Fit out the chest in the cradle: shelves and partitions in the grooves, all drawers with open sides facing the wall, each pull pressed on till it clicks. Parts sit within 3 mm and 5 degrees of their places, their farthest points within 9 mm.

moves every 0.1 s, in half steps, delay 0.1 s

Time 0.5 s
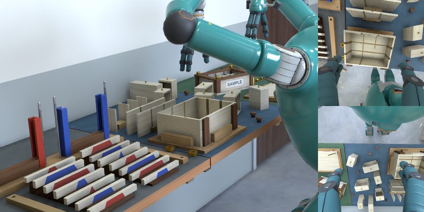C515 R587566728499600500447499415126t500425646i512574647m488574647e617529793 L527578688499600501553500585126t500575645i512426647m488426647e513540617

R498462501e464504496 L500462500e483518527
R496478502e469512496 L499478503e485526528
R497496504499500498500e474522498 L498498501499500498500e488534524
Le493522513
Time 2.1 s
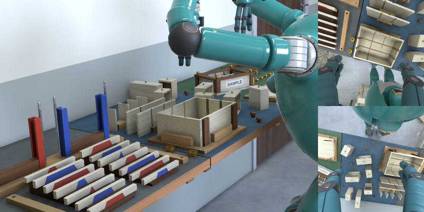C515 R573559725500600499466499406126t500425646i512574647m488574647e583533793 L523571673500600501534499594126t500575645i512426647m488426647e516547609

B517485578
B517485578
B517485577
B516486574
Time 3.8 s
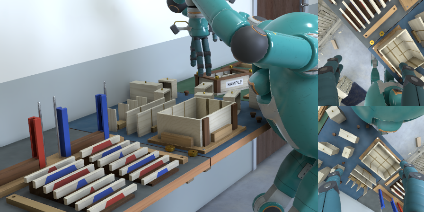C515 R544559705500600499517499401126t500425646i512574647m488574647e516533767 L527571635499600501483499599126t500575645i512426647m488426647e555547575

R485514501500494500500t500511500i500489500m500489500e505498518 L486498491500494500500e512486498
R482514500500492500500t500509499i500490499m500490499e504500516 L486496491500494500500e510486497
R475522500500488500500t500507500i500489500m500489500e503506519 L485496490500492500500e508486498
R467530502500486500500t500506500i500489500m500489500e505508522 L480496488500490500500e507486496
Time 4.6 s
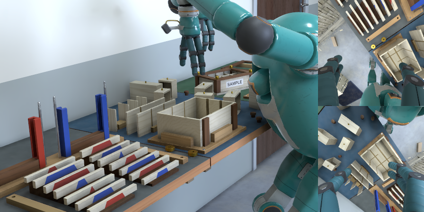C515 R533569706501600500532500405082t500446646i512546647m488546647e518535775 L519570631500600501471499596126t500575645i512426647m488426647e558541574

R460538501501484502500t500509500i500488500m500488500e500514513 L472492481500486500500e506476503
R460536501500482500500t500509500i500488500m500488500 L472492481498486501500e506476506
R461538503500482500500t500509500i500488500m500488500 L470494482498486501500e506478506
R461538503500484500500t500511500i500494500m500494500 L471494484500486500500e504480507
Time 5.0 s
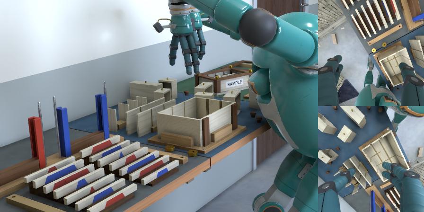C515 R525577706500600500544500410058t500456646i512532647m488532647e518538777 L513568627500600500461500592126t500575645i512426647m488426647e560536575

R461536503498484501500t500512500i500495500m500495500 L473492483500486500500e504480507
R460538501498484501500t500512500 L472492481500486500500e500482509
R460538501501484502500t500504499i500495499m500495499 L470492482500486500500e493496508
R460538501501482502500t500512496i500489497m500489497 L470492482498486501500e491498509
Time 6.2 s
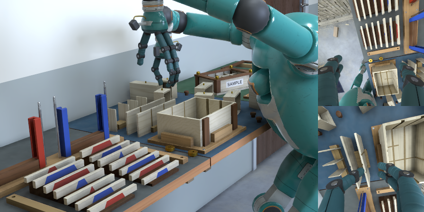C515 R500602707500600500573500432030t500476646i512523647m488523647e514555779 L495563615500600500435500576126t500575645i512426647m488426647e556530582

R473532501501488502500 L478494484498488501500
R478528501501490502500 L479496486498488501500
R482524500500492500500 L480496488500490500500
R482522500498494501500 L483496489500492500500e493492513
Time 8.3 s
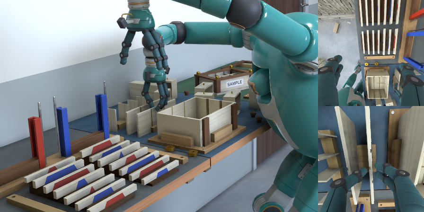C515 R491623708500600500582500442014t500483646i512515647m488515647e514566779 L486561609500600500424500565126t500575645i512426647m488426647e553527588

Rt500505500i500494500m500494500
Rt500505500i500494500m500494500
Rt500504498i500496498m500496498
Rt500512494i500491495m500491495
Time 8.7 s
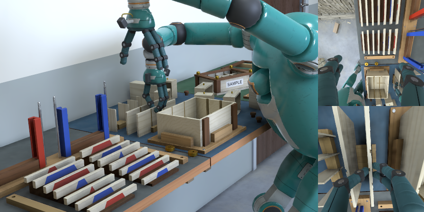C515 R491624708500600500582500442005t500487646i512509648m488509648e514566779 L486561609500600500424500565126t500575645i512426647m488426647e553527588

Rt500519489i500485492m500485492
Rt500521489i500484492m500484492
R500498500
R500484500
R500464500
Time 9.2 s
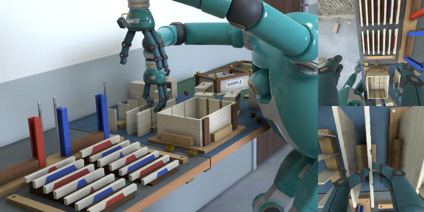C515 R491624708500600500582500442002t500489645i512508646m488508646e514566779 L486561609500600500424500565126t500575645i512426647m488426647e553527588

R502436499500502500500
R504412498502510499500
R511404494503530501500
R518410488501550502500e501448488
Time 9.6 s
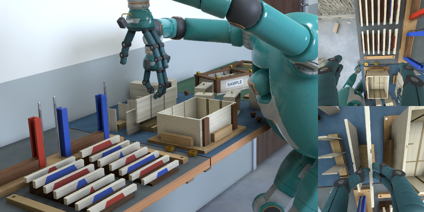C515 R492609708500600500578500438002t500489645i512508646m488508646e513561779 L486561609500600500424500565126t500575645i512426647m488426647e553527588

R524430485500564500500e502456490
R525448487500570500500e501468488
R525464487500572500500e501474488 L500500500
R526474484500572500500
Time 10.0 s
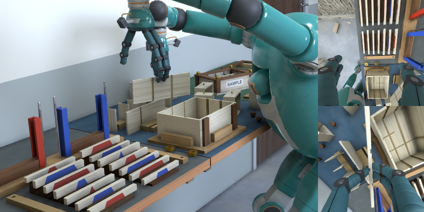C515 R496595705499600500541501409002t500489645i512508646m488508646e514552776 L486561609500600500424500565126t500575645i512426647m488426647e553527588

R526480484500570500500
R524484485500570500500
R524486485500572500500
R526490484500572500500
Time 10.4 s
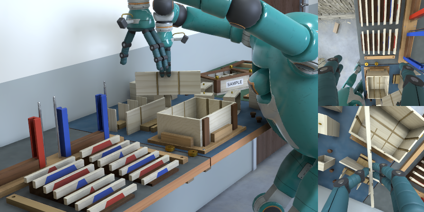C515 R502590702499600501490501401002t500489645i512508646m488508646e514547774 L486561609500600500424500565126t500575645i512426647m488426647e553527587

R526492484499572503500e502478490
R524494485499574503500e504478491 Le503496501
R524496485498574501500e502482492
R526500486500572500500e501486488
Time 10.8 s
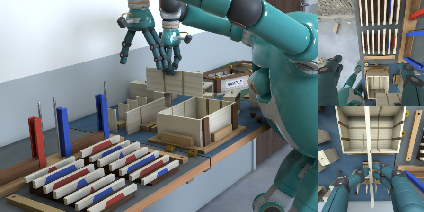C515 R507589698498600501440500420002t500489645i512508646m488508646e514543771 L486561609500600500424500565126t500575645i512426647m488426647e553526588

R526498484498572501500e502482487
R526502484498574501500
R524504485498574501500
R526502484498572501500
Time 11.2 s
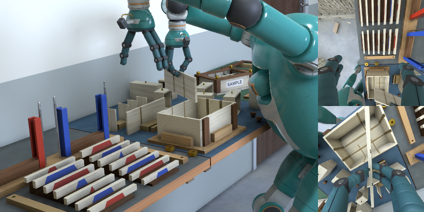C515 R513589695498600501408499462002t500489645i512508646m488508646e514540769 L486561609500600500424500565126t500575645i512426647m488426647e553527588

R526506486500572500500
R524508485499572503500
R524510485499572503500
R524512485498570501500
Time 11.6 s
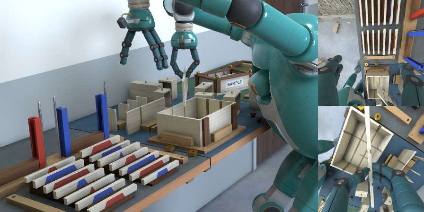C515 R518591692498600502401497513002t500489645i512508646m488508646e514537766 L486561609500600500424500565126t500575645i512426647m488426647e553527588

R520514487498562501500e502484487
R518514491498550501500 Le499502498
R512512493498534501500
R507514496500522500500
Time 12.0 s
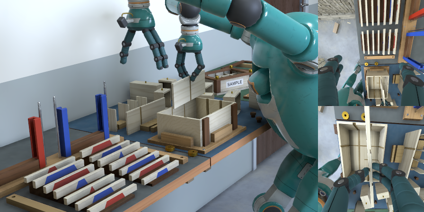C515 R522593689498600501415497552002t500489645i512508646m488508646e515534763 L486561609500600500424500565126t500575645i512426647m488426647e553527588

hold
R500502500
R500500500
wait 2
R500502500
R500506500
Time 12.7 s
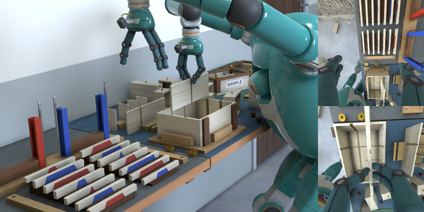C515 R523595689498600502419497558002t500489645i512508646m488508646e514535762 L486561609500600500424500565126t500575645i512426647m488426647e553527588

R498510501501500502500
R498510501
R501510502
R501508502
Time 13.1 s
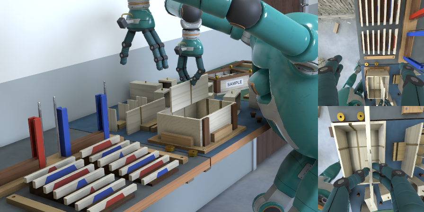C515 R523596689497600502418496558002t500489645i512508646m488508646e514536762 L486561609500600500424500565126t500575645i512426647m488426647e553527588

R500508500
R500510500
R500512500
R500510500
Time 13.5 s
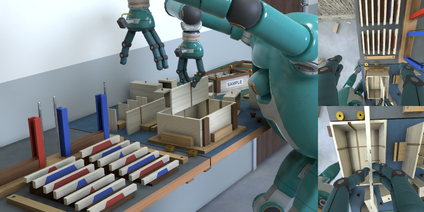C515 R523598689497600502419496558002t500489645i512508646m488508646e514537762 L486561609500600500424500565126t500575645i512426647m488426647e553527588

hold
hold
hold
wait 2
R501522502t500526485i500478489m500479489
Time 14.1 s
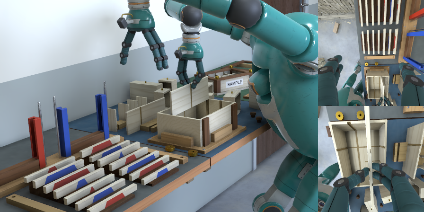C515 R523599689497600502419496558002t500489645i512508646m488508646e514537762 L486561609500600500424500565126t500575645i512426647m488426647e553527588

R501542502t500528483i500477487m500477488
R501560502
R501570502
R501570502
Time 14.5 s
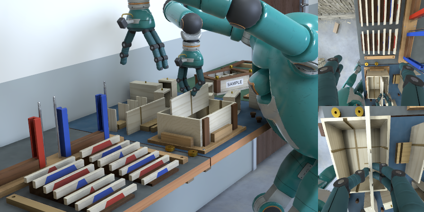C515 R523607689497600502418496558001t500490644i512508646m488508646e512541761 L486561609500600500424500565126t500575645i512426647m488426647e553527588

R499564498e492528493
R499550498
R499534498
R498524501
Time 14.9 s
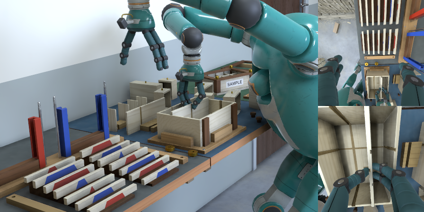C515 R523618689497600502418496558001t500490644i512508646m488508646e511546760 L486561609500600500424500565126t500575645i512426647m488426647e553527588

R498518501
R500512500500500500500
R500510500
hold
hold
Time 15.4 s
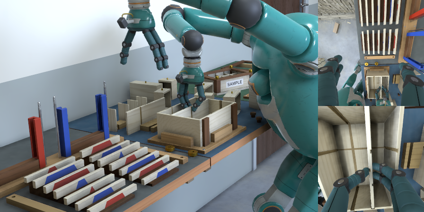C515 R523620689496600502418496558002t500490644i512508646m488508646e510548760 L486561609500600500424500565126t500575645i512426647m488426647e553527588

R500506500t500515493i500488495m500488495
R500502500t500499500i500499500m500499500
Rt500499500i500501500m500501500
R500500500t500498500i500502500m500502500
R500498500t500497500i500503500m500504500
R500496500t500492500i500509500m500510500
R500484500t500488500i500513500m500513500
R500470500t500492500i500510500m500510500
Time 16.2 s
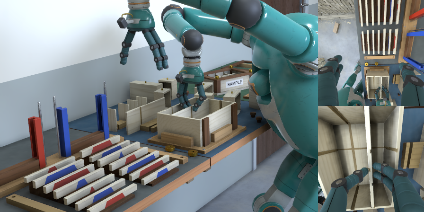C515 R523619689497600502418496558012t500484645i512513646m488514647e510547760 L486561609500600500424500565126t500575645i512426647m488426647e553527588

R498462501499500498500
R494462506
R476470515498500496500i500501500
R457482530498500496500t500499501
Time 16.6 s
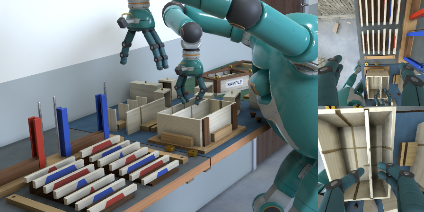C515 R522612690497600501418497558030t500476645i512523647m488523647e512544762 L486561609500600500424500565126t500575645i512426647m488426647e553527588

R436492545498500496500
R420496554
R413500558499500498500e516504551
R413504558
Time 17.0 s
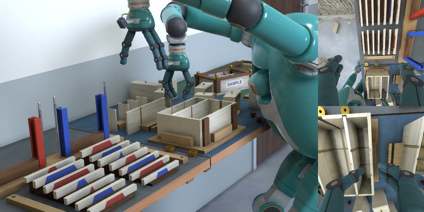C515 R510609698500600500418500558031t500475646i512523647m488524647e514545772 L486561609500600500424500565126t500575645i512426647m488426647e553527588

R415508557
R419514557
R429514549
R444516539
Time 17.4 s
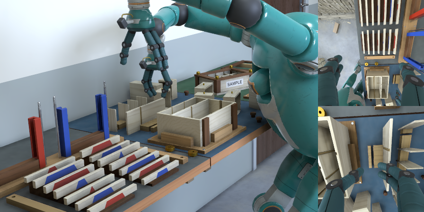C515 R491611710500600500418500558031t500475646i512523647m488524647e516547781 L486561609500600500424500565126t500575645i512426647m488426647e553527587

R463516524
R480514513
R491508505
hold
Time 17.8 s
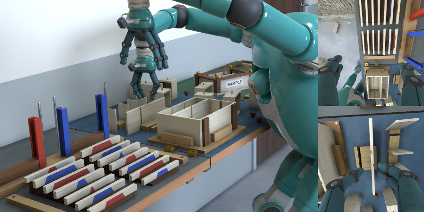C515 R482614716500600500418500558031t500475646i512523647m488524647e517550782 L486561609500600500424500565126t500575645i512426647m488426647e553527587

hold
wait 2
R498512501t500506500i500495500m500495500
R498522501
R498534501t500506500i500495500m500495500
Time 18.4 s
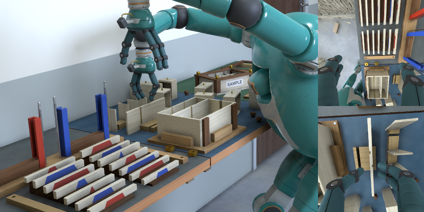C515 R482616717500600500418500558029t500476646i512522647m488523647e516550783 L486561609500600500424500565126t500575645i512426647m488426647e553527587

R498540501t500506500i500495500m500495500
R500534500t500506500i500495500m500495500
R500522500t500506500i500495500m500495500
Rt500506500i500495500m500495500
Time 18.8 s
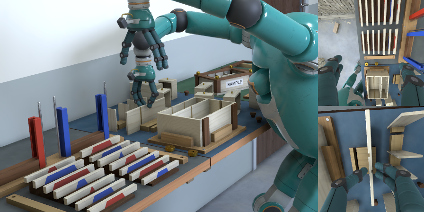C515 R482623717500600500418500558014t500485646i512516647m488516647e516554782 L486561609500600500424500565126t500575645i512426647m488426647e553527588

R500504500t500506500i500495500m500495500
Rt500506500i500495500m500495500
Rt500502499i500499499m500499499
Rt500509495i500493497m500493497
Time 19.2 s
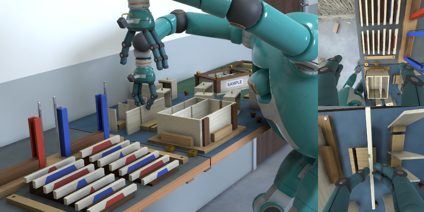C515 R482624717500600500418500558005t500490647i512512647m488512647e516554782 L486561609500600500424500565126t500575645i512426647m488426647e553527587

Rt500517491i500487494m500487494
Rt500521488i500483492m500483492
R500496500e501488497
R502482499e501486497
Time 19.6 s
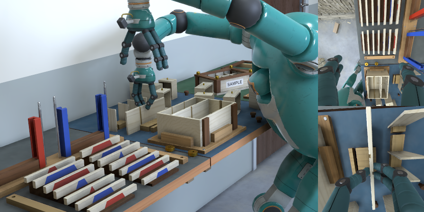C515 R482624717500600500418500558002t500492645i512511646m488511646e516555782 L486561609500600500424500565126t500575645i512426647m488426647e553527587

R502464499e505484504
R504446498e504476500
R508426494
R526422481
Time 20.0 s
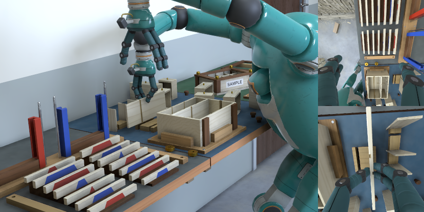C515 R482615716500600500418500558002t500492645i512511646m488511646e516551782 L486561609500600500424500565126t500575645i512426647m488426647e553527587

R548432468
R563440453
R575450444
R582462441503500501500
